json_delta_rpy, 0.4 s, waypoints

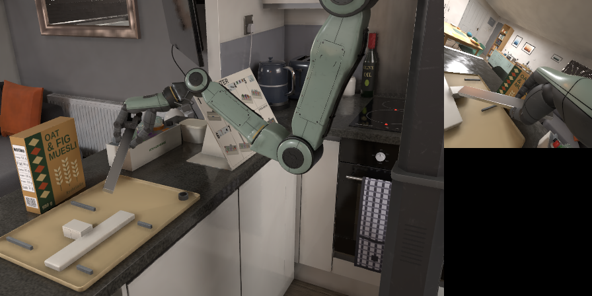R 648 141 191, 35 30 -89, 74 49 46, 10, tips 19 36 148, 21 77 150, 8 54 76, -14 52 67. Base. Camera -173 976 603, 48 -80 -37, -86 -50 -4

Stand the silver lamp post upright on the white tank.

{"arm": {"position": {"x": 81.3, "y": -99.1, "z": 63.8}, "rotation": {"roll": -16.6, "pitch": -15.7, "yaw": 12.0}, "grip": 0.00, "thumb": {"thumb_x": 4.1, "thumb_y": 24.1, "thumb_z": -8.0}, "index": {"index_x": 3.8, "index_y": -23.9, "index_z": -8.2}, "middle": {"middle_x": 0.0, "middle_y": -0.8, "middle_z": 0.6}, "ring": {"ring_x": 0.0, "ring_y": 0.1, "ring_z": 0.0}}, "base": {"forward": 0.1, "left": 0.0, "turn_left": 0.0}}
